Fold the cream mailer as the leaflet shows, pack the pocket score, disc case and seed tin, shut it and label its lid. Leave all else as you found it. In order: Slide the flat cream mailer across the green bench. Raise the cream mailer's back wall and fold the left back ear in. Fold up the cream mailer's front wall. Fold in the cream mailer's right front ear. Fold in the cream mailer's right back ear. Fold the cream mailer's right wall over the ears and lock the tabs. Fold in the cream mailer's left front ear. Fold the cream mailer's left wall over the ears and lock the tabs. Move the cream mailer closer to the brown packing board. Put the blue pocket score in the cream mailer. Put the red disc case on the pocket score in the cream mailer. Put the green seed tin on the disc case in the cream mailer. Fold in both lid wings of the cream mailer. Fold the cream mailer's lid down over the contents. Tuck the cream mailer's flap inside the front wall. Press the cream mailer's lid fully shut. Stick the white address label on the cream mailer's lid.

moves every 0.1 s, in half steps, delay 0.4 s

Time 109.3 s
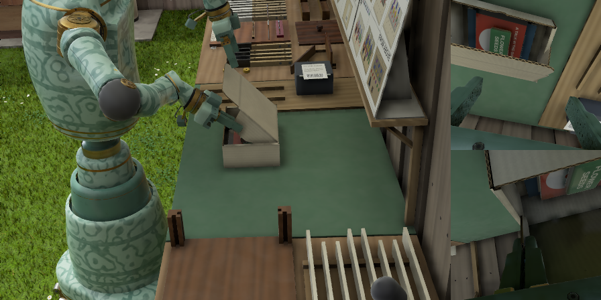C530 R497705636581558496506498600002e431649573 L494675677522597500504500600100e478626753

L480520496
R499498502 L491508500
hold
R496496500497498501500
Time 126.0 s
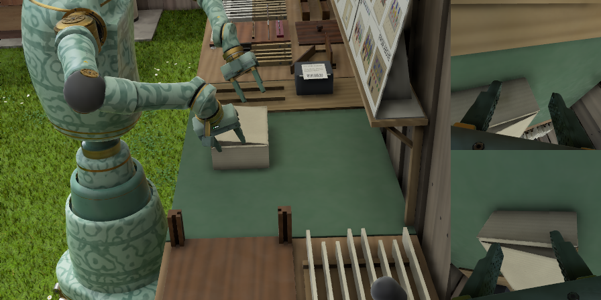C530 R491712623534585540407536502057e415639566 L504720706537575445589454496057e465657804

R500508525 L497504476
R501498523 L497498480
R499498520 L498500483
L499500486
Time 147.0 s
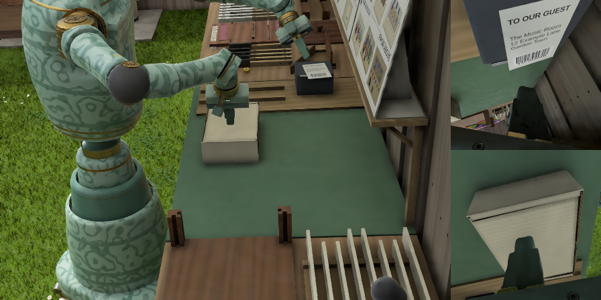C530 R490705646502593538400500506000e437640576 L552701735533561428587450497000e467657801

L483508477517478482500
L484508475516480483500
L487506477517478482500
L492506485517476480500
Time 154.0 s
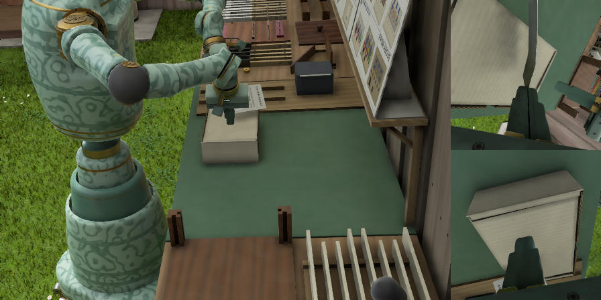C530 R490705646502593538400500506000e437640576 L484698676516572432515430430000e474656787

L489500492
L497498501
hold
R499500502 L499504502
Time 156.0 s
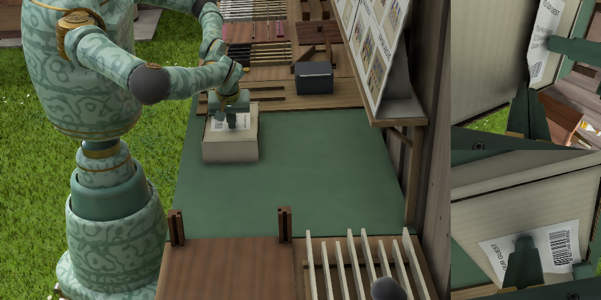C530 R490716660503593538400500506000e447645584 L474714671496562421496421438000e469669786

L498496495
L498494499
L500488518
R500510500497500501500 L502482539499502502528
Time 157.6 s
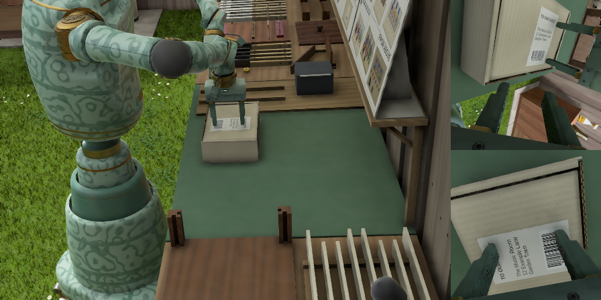C530 R488714659502600500400502506072e459635596 L476699699496561421496421439040e460655812

R498492504 L500500500
R498480512
R501480541
R502496564500500500500
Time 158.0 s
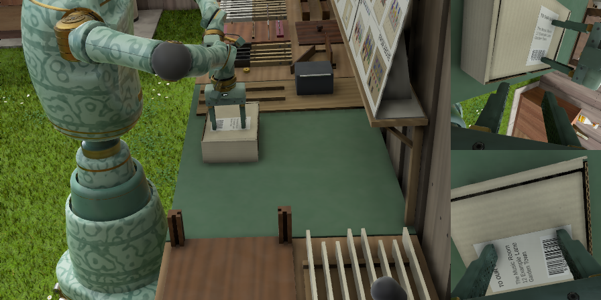C530 R488717659504600500400504506072e460637597 L476699699496562421496421439040e460655812

R503516547
R501528516
R498518499
R496504495
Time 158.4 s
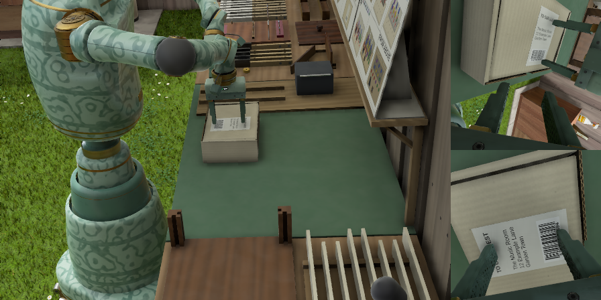C530 R488714665502600500400502506072e462636600 L476699699495562421496421438040e460655812

R496476486
R494444472
R489432453
R481442438
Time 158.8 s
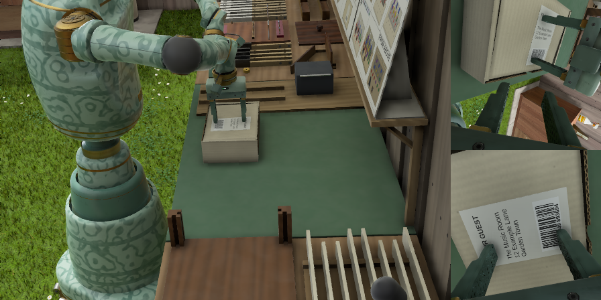C530 R489717669504600500400504506072e465637605 L476699699496562421496421439040e460655812

R477454427
R477460424
R475460423
R476464431
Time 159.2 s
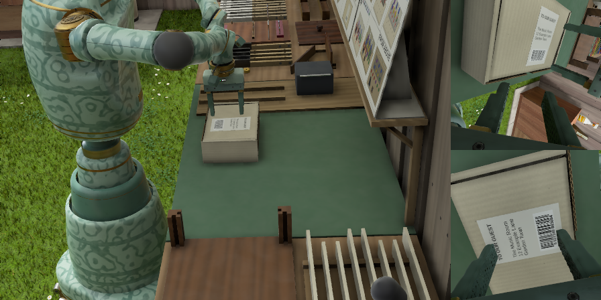C530 R487706662503600500400503506072e461632599 L476699699495562421496421439040e460655812

R485478456
hold
hold
hold
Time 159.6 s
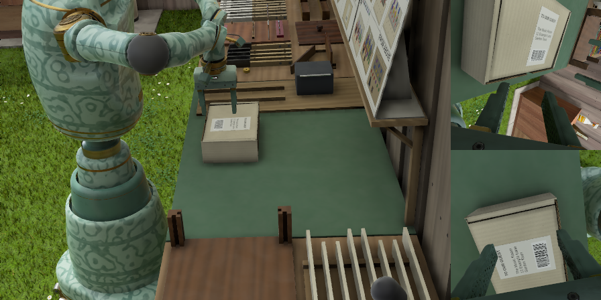C530 R482697646503600501400503506072e449627585 L476699699495562421496421439040e460655812

R498498499
hold
R498498499
R499498497
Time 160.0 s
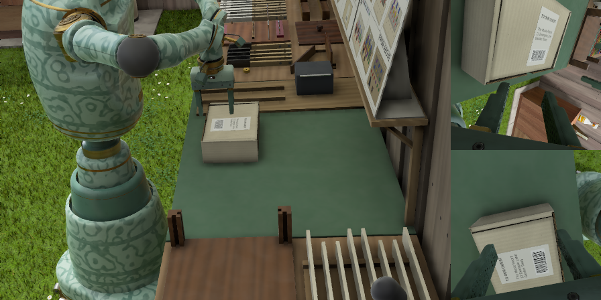C530 R481696642503600500400503506072e444627581 L476699699495562421496421439040e460655812

hold
hold
hold
hold
hold
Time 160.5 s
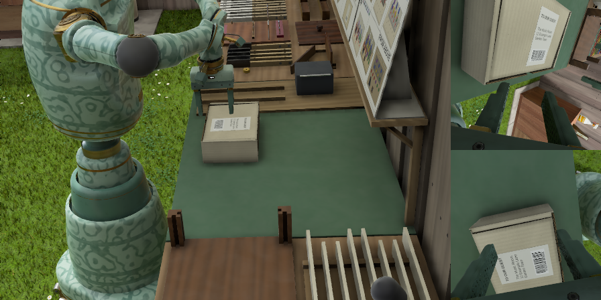C530 R481696642503600500400503506072e443626581 L476699699495562421496421439040e460655812

hold
hold
hold
hold
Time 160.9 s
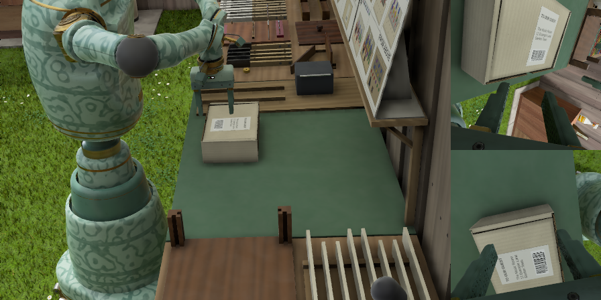C530 R481696642503600500400503506072e443626581 L476699699495562421496421439040e460655812

hold
hold
hold
hold
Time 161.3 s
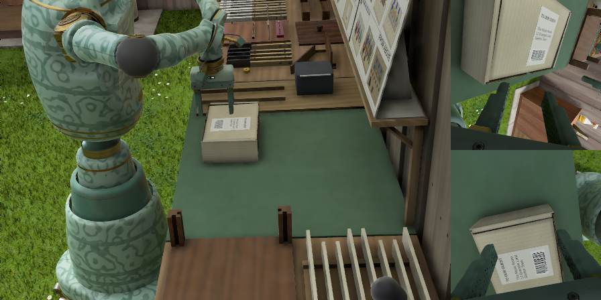C530 R481696642503600500400503506072e443626581 L476699699495562421496421439040e460655812

done
